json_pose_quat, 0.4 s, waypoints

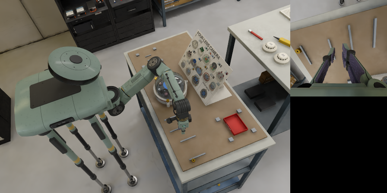R 557 -308 90, 0 1 -100, 22 97 1, 21. Base. Camera 304 -905 1312, 9 60 -80, 94 -32 -14
{"arm": {"position": [0.557, -0.308, 0.090], "rotation": [0.001, -0.112, -0.994, -0.004], "gripper": 0.021}, "base": [0.000, 0.000, 0.000]}

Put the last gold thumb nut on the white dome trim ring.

{"arm": {"position": [0.554, -0.410, 0.081], "rotation": [0.000, -0.041, -0.999, 0.000], "gripper": 0.030}}
